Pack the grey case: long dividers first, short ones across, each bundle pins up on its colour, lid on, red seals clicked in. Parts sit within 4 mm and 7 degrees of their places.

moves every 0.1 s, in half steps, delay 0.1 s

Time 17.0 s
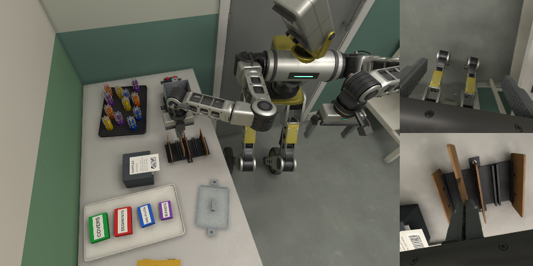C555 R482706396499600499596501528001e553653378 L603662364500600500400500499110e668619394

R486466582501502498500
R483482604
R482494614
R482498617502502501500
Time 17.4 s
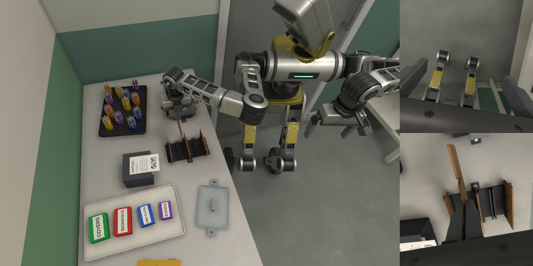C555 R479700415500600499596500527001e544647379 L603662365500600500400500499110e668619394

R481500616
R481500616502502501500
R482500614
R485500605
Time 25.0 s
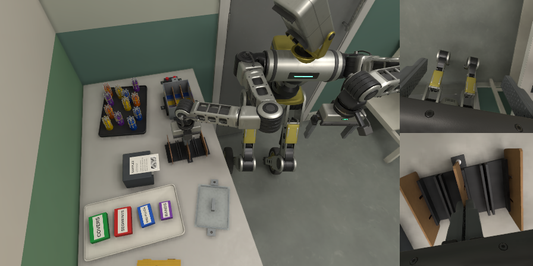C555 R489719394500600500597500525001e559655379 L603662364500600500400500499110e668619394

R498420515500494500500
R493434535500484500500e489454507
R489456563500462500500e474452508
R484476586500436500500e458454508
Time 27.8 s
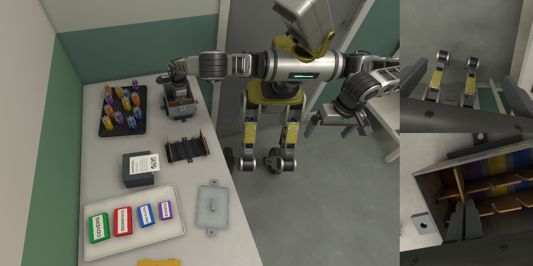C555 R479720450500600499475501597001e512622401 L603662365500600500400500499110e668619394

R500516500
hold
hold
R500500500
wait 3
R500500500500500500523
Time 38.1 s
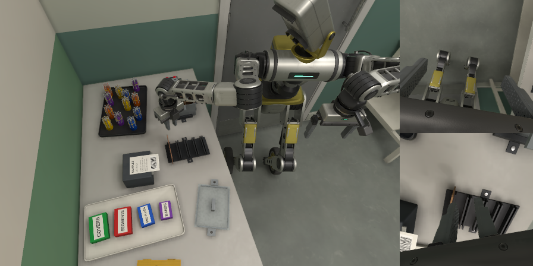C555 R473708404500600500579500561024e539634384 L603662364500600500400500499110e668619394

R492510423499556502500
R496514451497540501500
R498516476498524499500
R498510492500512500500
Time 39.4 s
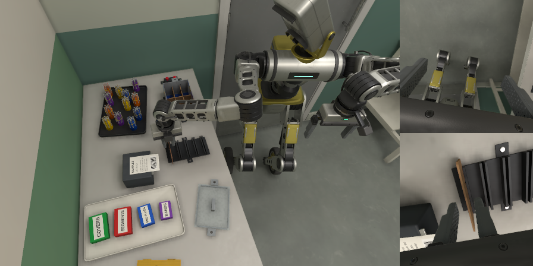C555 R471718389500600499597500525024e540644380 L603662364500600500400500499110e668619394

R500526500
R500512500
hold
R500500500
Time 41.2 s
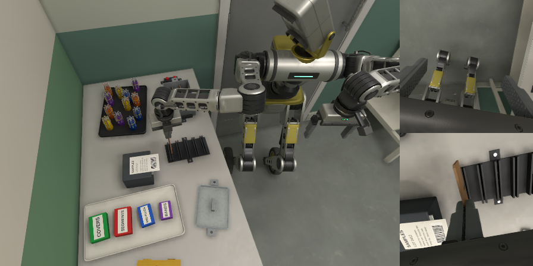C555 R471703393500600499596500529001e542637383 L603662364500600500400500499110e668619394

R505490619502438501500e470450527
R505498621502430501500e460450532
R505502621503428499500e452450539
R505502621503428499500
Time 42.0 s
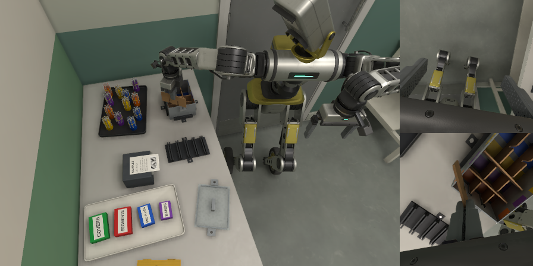C555 R474700444500600499529501596001e523615401 L603662364500600500400500499110e668619394

R503500601502440501500
R503500583502450501500
R502500557502466501500
R500500535502480501500
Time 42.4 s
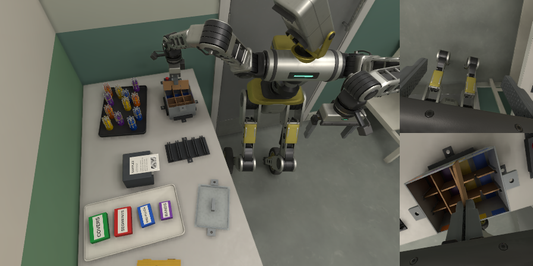C555 R475700466500600499484501599001e513607418 L603662365500600500400500499110e668619394

R500500516502490501500
hold
hold
hold
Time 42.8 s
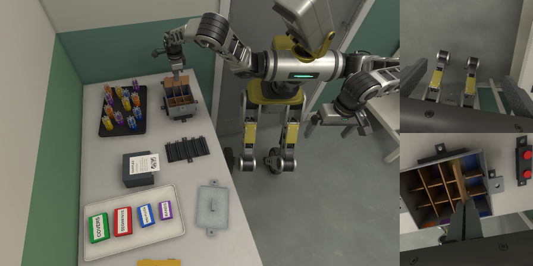C555 R475700470500600500475500597001e511606422 L603662364500600500400500499110e668619394

hold
R498498499
hold
hold
hold
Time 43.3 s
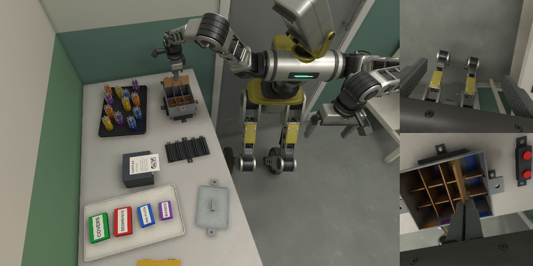C555 R475700470500600500475500597001e511606421 L603662364500600500400500499110e668619394

R497510501
R497522501
R500534500
R503544499
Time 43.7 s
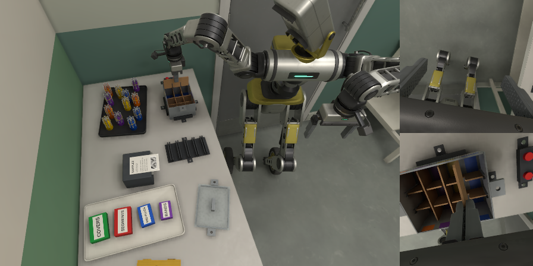C555 R474703470500600500475500597001e510606422 L603662365500600500400500499110e668619394

R500552500
R500556500e466520515
R500558500e463528508
R500558500e465526512
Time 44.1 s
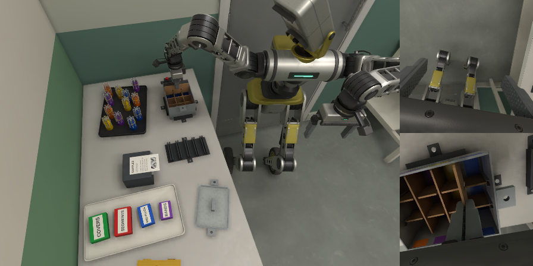C555 R474714470500600500475500597001e504609426 L603662365500600500400500499110e668619394

R500548500e471522513
R500534500e480518507
R498518499
hold
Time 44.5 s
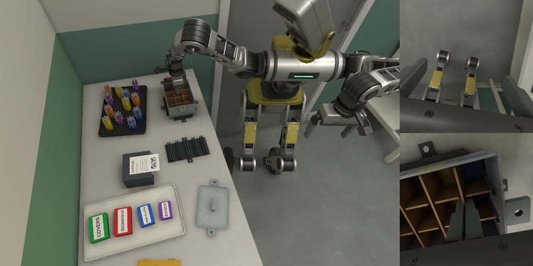C555 R475723471500600500475500597001e498614427 L603662364500600500400500499110e668619394

R498502499
hold
R500500500
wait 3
R500500500500500500538
hold
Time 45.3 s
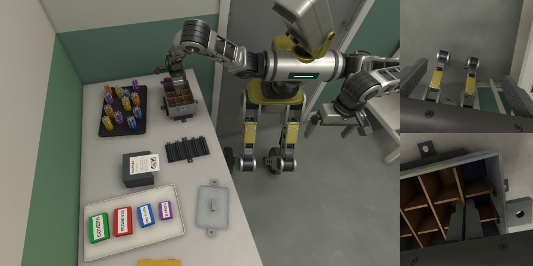C555 R475723470500600500475500597001e497614428 L603662364500600500400500499110e668619394

hold
hold
hold
R498488499
R498474499
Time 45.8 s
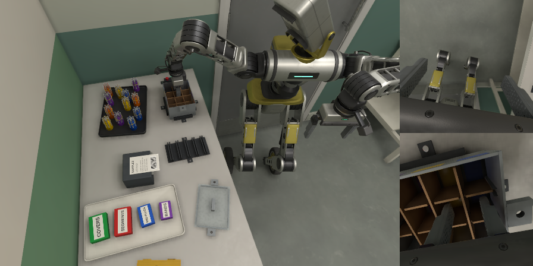C555 R475723470500600500475500597039e497614428 L603662364500600500400500499110e668619394

R497454501
R494440503
R470444508
R442460517
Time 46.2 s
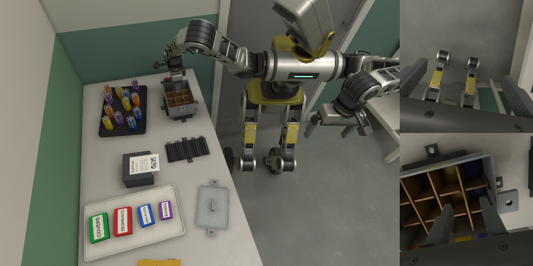C555 R474714471500600500475500597039e502612423 L603662364500600500400500499110e668619394

R414480524
R397494530
R390500530500498500500
R387500531
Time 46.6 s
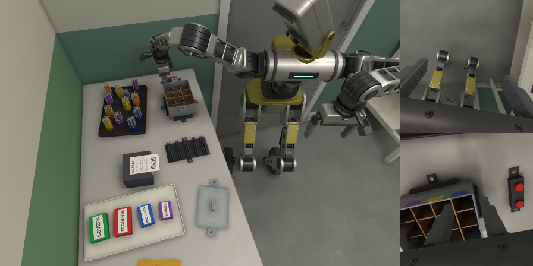C555 R456708475500600500475500597039e496617426 L603662364500600500400500499110e668619394

R388500529
R392500530
R405502528e454574543
R421502521e461576535
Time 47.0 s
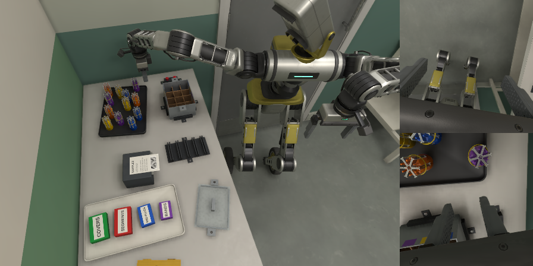C555 R432707482501600500474500597039e484629437 L603662364500600500400500499110e668619394

R443500515e474558529
R464500509e485536521
R484500504e494518510
hold
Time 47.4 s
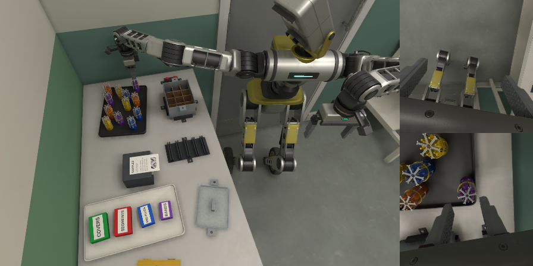C555 R420708486501600500474500597039e477642444 L603662365500600500400500499110e668619394

hold
R500500500
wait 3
R502500501
hold
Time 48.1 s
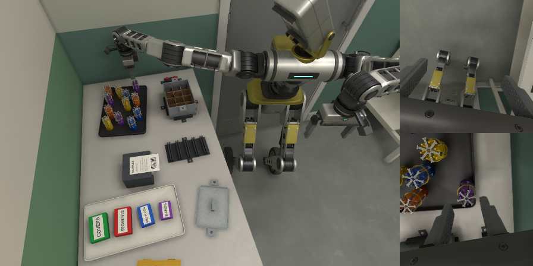C555 R419708486500600500474500597039e477643444 L603662364500600500400500499110e668619394

hold
hold
R500512500500498500500
R500524500
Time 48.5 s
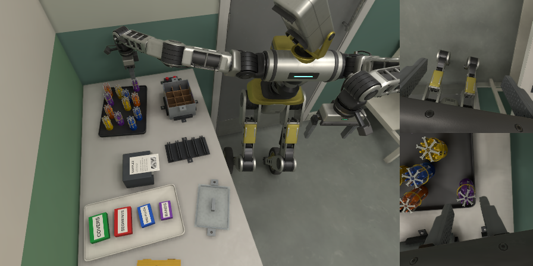C555 R419708486500600500474500597039e477643444 L603662365500600500400500499110e668619394

R500534500500498500500
R500538500
R500532500
R500520500
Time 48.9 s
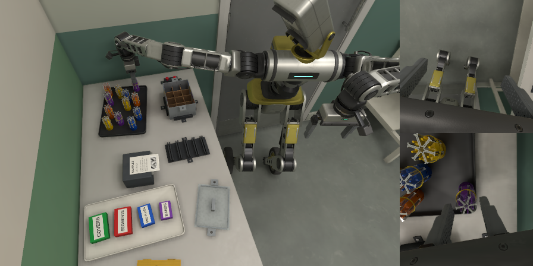C555 R419715486500600500473500596039e476645444 L603662364500600500400500499110e668619394

R500510500
hold
R500500500
hold
R500498500500500500488
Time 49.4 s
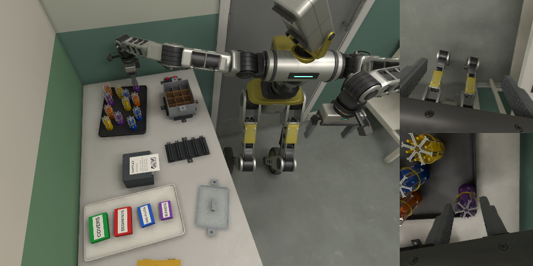C555 R419717486500600500473500596039e476646444 L603662364500600500400500499110e668619394

hold
hold
hold
R500498500500500500496
R500486500
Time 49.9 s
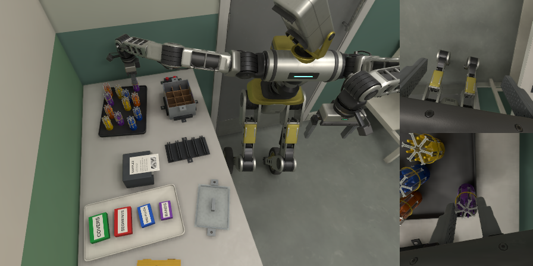C555 R419717486500600500473500596031e476646444 L603662364500600500400500499110e668619394

R500468500
R498440499
R501420498
R518422490500496500500
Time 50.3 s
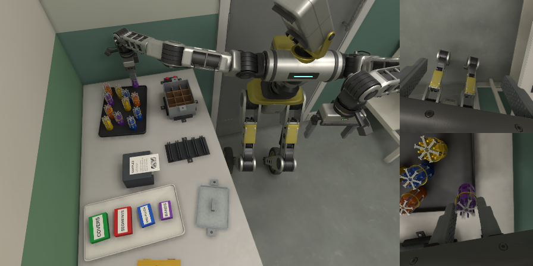C555 R419708486500600500473500596030e477644444 L603662365500600500400500499110e668619394

R539436481500492500500
R566456467500486500500
R589476455500478500500
R602490449501474498500
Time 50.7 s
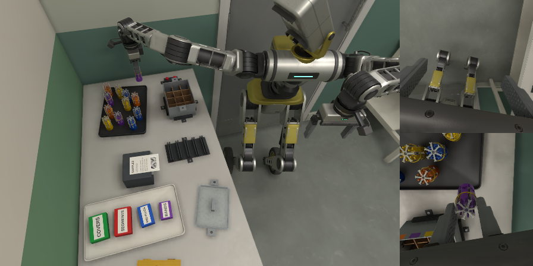C555 R430695480499600500465500594030e482633435 L603662365500600500400500499110e668619394

R606498446499474497500
R606502446499474497500
R606502446499474497500
R605500448501474498500
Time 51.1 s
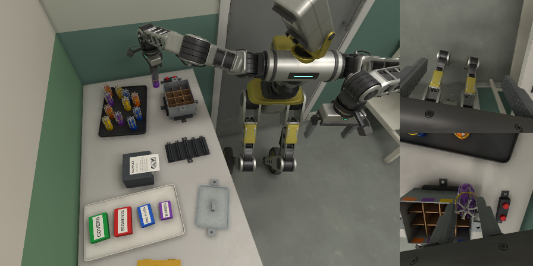C555 R453695469499600500447500585030e497621418 L603662365500600500400500499110e668619394

R601500450501476498500
R586500456499478497500
R569500466498482499500
R545500478500488500500
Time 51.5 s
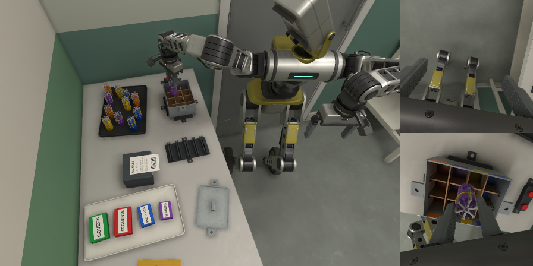C555 R473695458500600500433500574030e514614407 L603662364500600500400500499110e668619394

R527502486500494500500
R513502494
R504500498
hold
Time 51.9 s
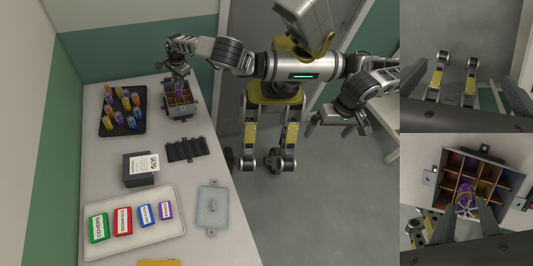C555 R478695456500600500430500571030e521613404 L603662364500600500400500499110e668619394

hold
R500510500
R500524500
R502536501
R502544501
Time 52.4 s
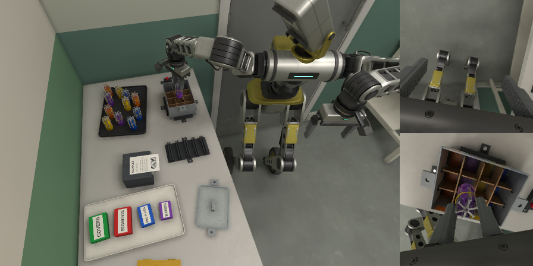C555 R478697455500600500430500571030e520613404 L603662364500600500400500499110e668619394

R500550500
R500554500
R500554500
R500550500
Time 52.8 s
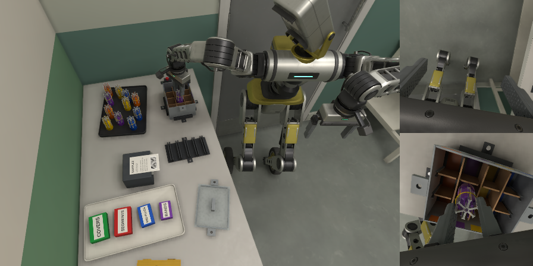C555 R479708456500600500430500571030e515615406 L603662364500600500400500499110e668619394

R500538500
R500526500
hold
R500502500501498498500
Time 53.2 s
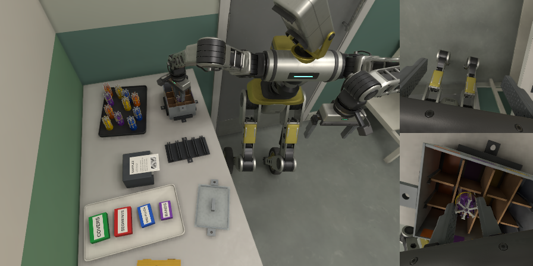C555 R479717455500600500430500571030e510617409 L603662364500600500400500499110e668619394

hold
R500500500500500500500
hold
R499500502500500500510
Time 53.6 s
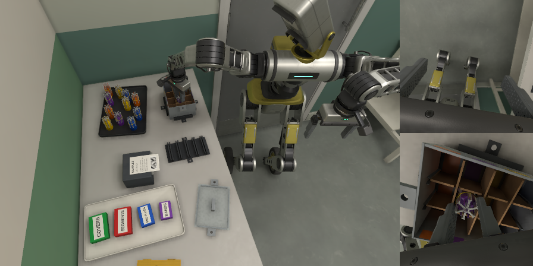C555 R479717455500600500430500571030e509617409 L603662364500600500400500499110e668619394

R499500502500500500504
R500498500
R500484500
R498470499
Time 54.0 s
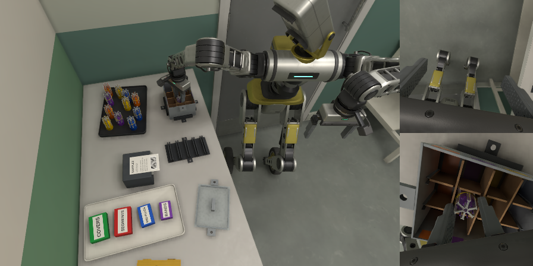C555 R478717456500600500430500571034e509617409 L603662365500600500400500499110e668619394

R485460494
R469458486500498500500
R438472475500492500500
R408486463500484500500
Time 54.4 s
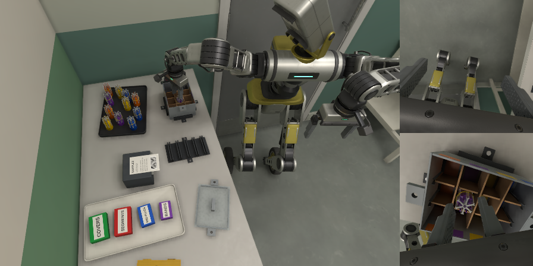C555 R475709454500600500429500571034e513616406 L603662365500600500400500499110e668619394

R394496456500480500500
R389500456500478500500
R389500456499478502500
R394502456499478502500
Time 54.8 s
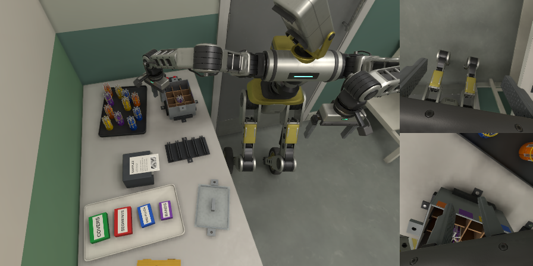C555 R453707445501600501420500560034e506621407 L603662364500600500400500499110e668619394

R407502462499480502500
R425500470499484502500
R449500480499490502500
R469500486499494502500
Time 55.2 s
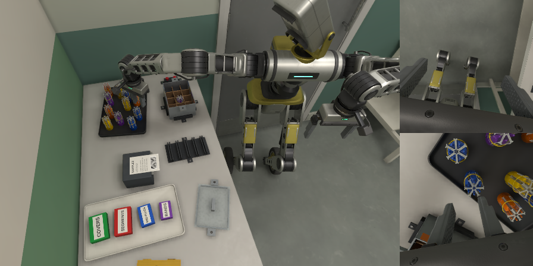C555 R433707437500600500412500548034e496629412 L603662364500600500400500499110e668619394

R485500494
hold
hold
R500510500500498500505
